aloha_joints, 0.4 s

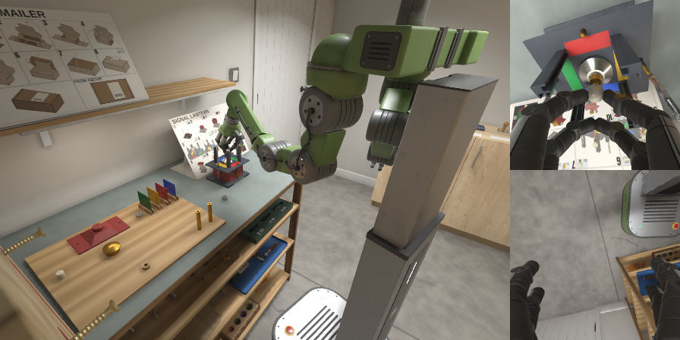R joints 73 -57 90 79 121 147 -42, 164 -463 89, 0 0 -100, 0 100 0, 126, tips 18 -74 147, 18 74 147, -18 74 147, -18 -74 147. L joints -9 11 52 58 134 123 54, 645 118 150, 37 -1 -93, 3 100 0, 14, tips 19 15 146, 18 -15 146, -18 -5 142, -18 6 142. Torso joints 746. Base. Camera -272 745 635, 66 -58 -48, -65 -76 3
[-0.161, 0.186, 0.905, 1.011, 2.346, 2.145, 0.938, 0.11, 0.019, 0.015, 0.146, 0.018, -0.015, 0.146, -0.018, -0.005, 0.142, -0.018, 0.006, 0.142, 1.268, -0.993, 1.573, 1.377, 2.108, 2.560, -0.731, 1.00, 0.018, -0.074, 0.147, 0.018, 0.074, 0.147, -0.018, 0.074, 0.147, -0.018, -0.074, 0.147, 0.746, 0.000, 0.000, 0.000]

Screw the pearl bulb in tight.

[-0.081, 0.195, 0.928, 0.958, 2.556, 2.154, 0.431, 0.00, 0.019, 0.001, 0.140, 0.018, 0.007, 0.136, -0.018, 0.007, 0.137, -0.018, -0.005, 0.136, 1.268, -0.992, 1.572, 1.377, 2.108, 2.560, -0.731, 1.00, 0.018, -0.074, 0.147, 0.018, 0.074, 0.147, -0.018, 0.074, 0.147, -0.018, -0.074, 0.147, 0.746, 0.000, 0.000, 0.000]
